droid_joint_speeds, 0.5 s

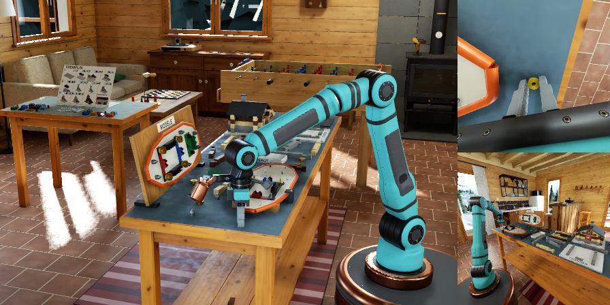R joints -21 15 98 0 68 26, 732 263 13, 0 0 -100, 7 100 0, 19. Base. Camera 965 1904 735, -11 -95 -28, -99 12 0

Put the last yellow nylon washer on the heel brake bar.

[0.02, -0.12, -0.11, 0.00, 0.23, -0.29, 0.89, 0.000, 0.000, 0.000]
